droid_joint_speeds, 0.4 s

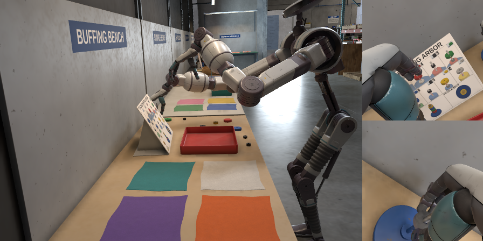R joints 80 14 -38 54 26 -67 21, 1006 -154 107, -1 -1 -100, 100 1 -1, 31, tips 22 32 153, 30 82 154, 6 83 154. L joints 85 32 -39 106 42 -104 42, 776 151 376, 0 0 -100, -100 0 0, 119, tips 22 14 152, 30 -130 154, 6 -130 154. Torso joints 488. Base. Camera 614 2005 586, 10 -96 -24, -99 -9 -5

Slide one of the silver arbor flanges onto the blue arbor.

[-0.01, 0.00, 0.00, -0.01, 0.00, 0.02, 0.00, 0.87, 0.000, 0.000, 0.000, 0.000, 0.000, 0.000, 0.000, 0.000, 0.000, 0.00, 0.00, 0.00, 0.00, 0.00, 0.00, 0.00, 0.00, 0.000, 0.000, 0.000, 0.000, 0.000, 0.000, 0.000, 0.000, 0.000, 0.000, 0.000, 0.000, 0.000]
